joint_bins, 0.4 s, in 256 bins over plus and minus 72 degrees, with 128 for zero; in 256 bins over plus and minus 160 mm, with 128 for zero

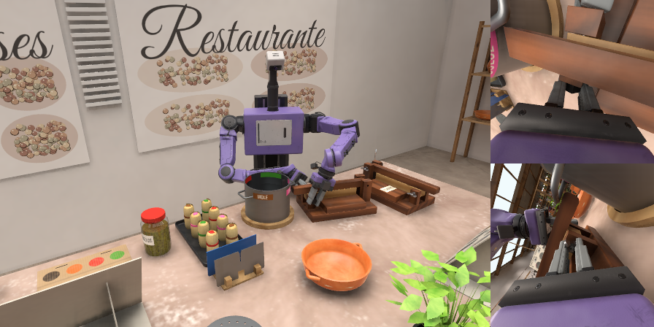R joints 40 8 104 99 -69 82 111, 542 106 81, 98 19 -1, 10 -56 -82, 17. L joints 98 27 75 61 95 82 -164, 653 127 77, 8 -36 -93, -19 91 -37, 27. Torso joints 633. Base. Camera 1898 -143 752, -93 -1 -37, 0 100 -3

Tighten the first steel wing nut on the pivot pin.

133 129 124 128 130 132 96 141 128 128 128 128 128 128 128 0 128 128 128 128
